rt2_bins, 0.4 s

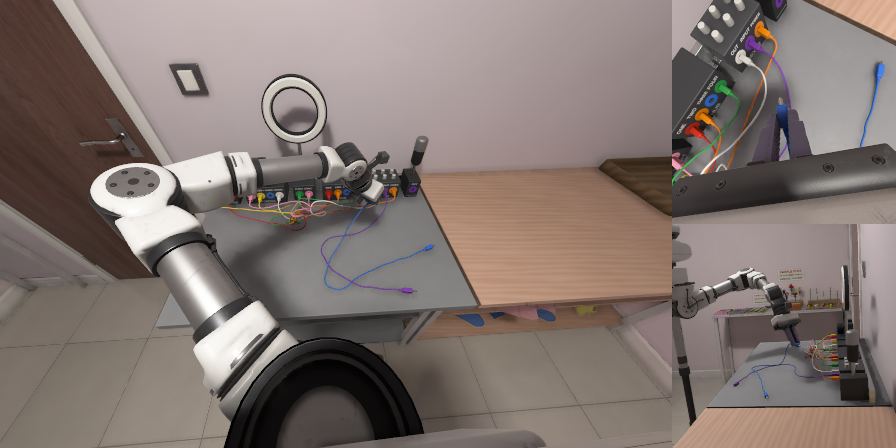R 760 -164 948, 36 -39 -85, -73 -69 0, 12. Base. Camera 249 -7 1411, 67 -6 -74, -9 -100 0

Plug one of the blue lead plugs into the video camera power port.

0 151 201 131 127 128 168 255 128 128 128
